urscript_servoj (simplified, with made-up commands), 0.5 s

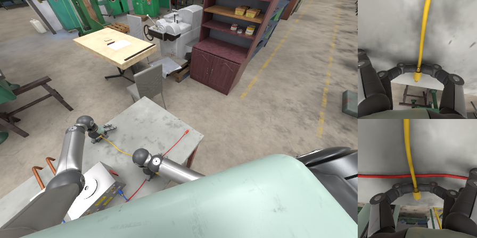R joints 3 -5 -50 89 -4 -103 96, 314 71 1, -10 -11 -99, 75 -67 0, 6, tips 0 -16 126, 23 102 130, 0 8 126, -23 98 133. L joints 32 17 1 50 -31 -73 -23, 646 396 0, 13 10 -99, -71 71 -2, 5, tips 0 15 127, 23 -102 130, 0 -8 126, -23 -98 133. Torso joints 921. Base. Camera 123 -18 777, 55 -16 -82, -28 -96 0
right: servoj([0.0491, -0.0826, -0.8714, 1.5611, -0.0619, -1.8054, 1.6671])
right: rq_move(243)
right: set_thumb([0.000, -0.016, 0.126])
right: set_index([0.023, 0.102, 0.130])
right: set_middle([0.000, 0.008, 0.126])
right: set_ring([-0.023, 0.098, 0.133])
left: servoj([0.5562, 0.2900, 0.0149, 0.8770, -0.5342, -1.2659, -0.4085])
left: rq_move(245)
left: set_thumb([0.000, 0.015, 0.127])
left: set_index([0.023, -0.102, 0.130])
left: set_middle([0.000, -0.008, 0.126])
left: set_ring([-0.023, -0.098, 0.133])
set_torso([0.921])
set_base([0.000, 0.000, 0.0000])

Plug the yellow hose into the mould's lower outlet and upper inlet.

right: servoj([0.0490, -0.0859, -0.8678, 1.5593, -0.0621, -1.8076, 1.6631])
right: rq_move(255)
right: set_thumb([0.000, 0.002, 0.118])
right: set_index([0.023, 0.090, 0.140])
right: set_middle([0.000, -0.014, 0.112])
right: set_ring([-0.023, 0.086, 0.141])
left: servoj([0.5596, 0.2914, 0.0044, 0.8719, -0.5276, -1.2716, -0.4076])
left: rq_move(255)
left: set_thumb([0.000, -0.002, 0.117])
left: set_index([0.023, -0.094, 0.136])
left: set_middle([0.000, 0.013, 0.112])
left: set_ring([-0.023, -0.090, 0.140])
set_base([0.000, 0.000, -0.0001])
